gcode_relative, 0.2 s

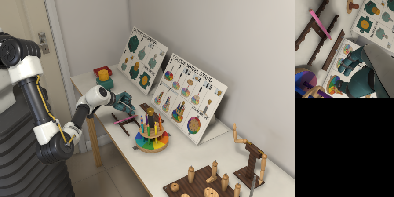R 341 -402 933, 29 -72 -63, 85 50 -18, 15, tips 15 32 124, 24 62 126, 7 62 126, -10 40 67, -21 39 59. Base. Camera -662 -943 1746, 76 35 -55, 38 -92 -5

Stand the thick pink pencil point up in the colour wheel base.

G91 G1 X11.9 Y9.9 Z-10.2 A5.4 B5.9 C0.6 S14.8
